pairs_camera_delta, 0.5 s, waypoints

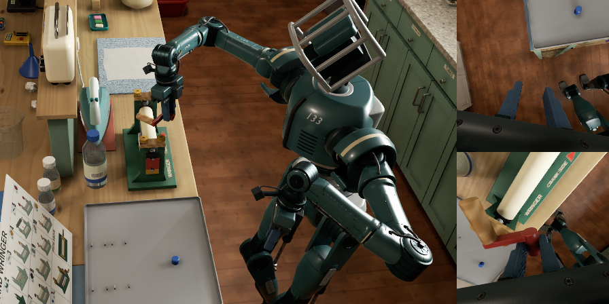R -186 -117 1916, 0 80 60, 48 -53 70, 21. L 105 222 1538, -33 79 52, 16 -50 85, 34. Base. Camera 2286, 9 -75 -65

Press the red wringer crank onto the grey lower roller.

R: position x=-71 y=-120 z=+130 rotation rx=-2.0 ry=+15.9 rz=+13.7 grip=-12 | L: position x=+0 y=+0 z=+0 rotation rx=-0.1 ry=+0.0 rz=+0.0 | base forward=+0 left=+0 turn_left=+0.0
